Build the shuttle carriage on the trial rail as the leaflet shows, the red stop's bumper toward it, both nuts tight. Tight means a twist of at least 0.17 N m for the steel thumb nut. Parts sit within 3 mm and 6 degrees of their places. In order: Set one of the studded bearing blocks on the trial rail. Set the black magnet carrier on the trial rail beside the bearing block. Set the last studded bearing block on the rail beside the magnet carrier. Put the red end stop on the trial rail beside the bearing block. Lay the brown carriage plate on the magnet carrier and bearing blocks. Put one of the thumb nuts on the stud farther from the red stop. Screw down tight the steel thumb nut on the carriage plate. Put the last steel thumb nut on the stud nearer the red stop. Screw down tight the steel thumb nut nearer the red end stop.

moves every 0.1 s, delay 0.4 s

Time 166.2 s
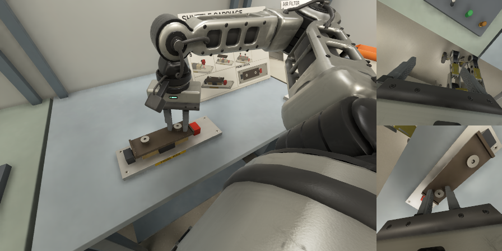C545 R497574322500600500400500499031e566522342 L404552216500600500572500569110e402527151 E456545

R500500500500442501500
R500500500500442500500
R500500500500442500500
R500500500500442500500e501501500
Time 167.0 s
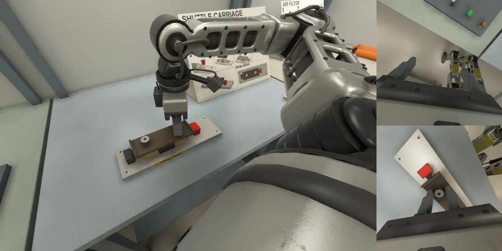C545 R497575321500600500518500402031e566524342 L404553216500600500572500569110e402527151 E456545

R500499500500442500500
R500500500500441499500
R500501500500441499500e499501501
R500500500500442500500
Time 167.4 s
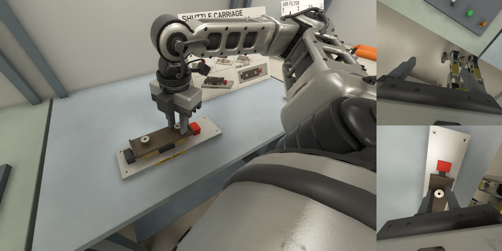C545 R497575321500600500587500450031e566525342 L404552216500600500572500569110e402527151 E456545

R500500500500442500500
R500500500500442500500e500501500
R500500501500442500500
R500500500500444500500
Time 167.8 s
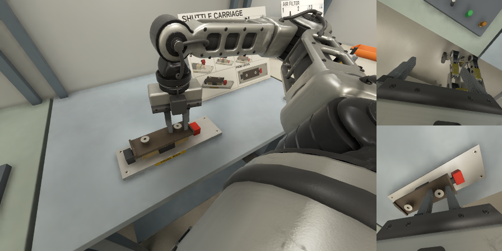C545 R497575321500600500597500524031e565526342 L404552216500600500572500569110e402527151 E456545

R500500500500457500500
R500500500500473500469
R500500500500487500500
hold
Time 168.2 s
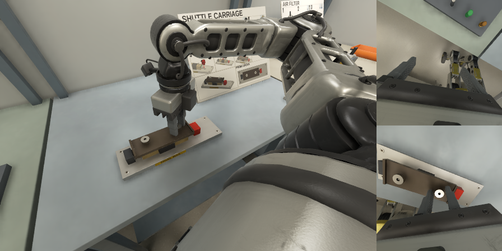C545 R497575322500600500535500594031e566526342 L404553216500600500572500569110e402527151 E456545

hold
R500500500500504500500e500495499
R500500500500524500500
R500500500500546500500
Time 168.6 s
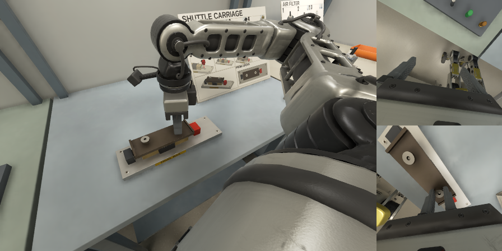C545 R497575322500600500490500599021e566527342 L404552216500600500572500569110e402527151 E456545

R500500500500556500500
R500500500500558500500
R500500500500558500500e501497500
R500500500500558500500
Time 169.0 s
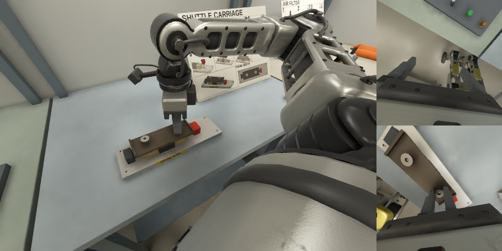C545 R497574322500600500504500600021e566526342 L404552216500600500572500569110e402526151 E456545

R500500500500558500500
R500500500500558500500
R500500500500558500500e499495499
R500500500500558500500
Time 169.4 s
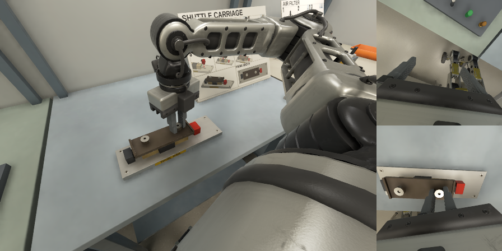C545 R497575322500600500578500563021e566526342 L404552216500600500572500569110e402527151 E456545

R500500500500558500500
R500500500500559500500
R500500500500559500500
R500500500500558500500e500495499
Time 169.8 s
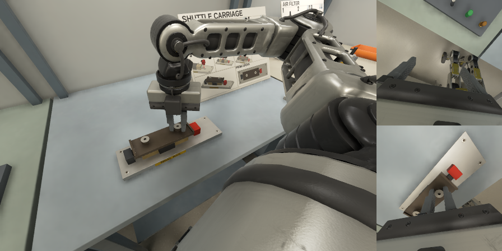C545 R497575322500600500598500482021e566525342 L404552216500600500572500569110e402527151 E456545

R500500500500558500500
R500500500500558500500
R500500500500558500500
R500500500500558500500
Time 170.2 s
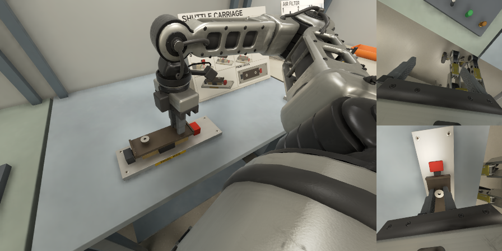C545 R497575322500600500549500413021e566524342 L404552216500600500572500569110e402527151 E456545

R500500500500558500500e499495499
R500500500500559500500
R500500500500559500500
R500500500500558500500
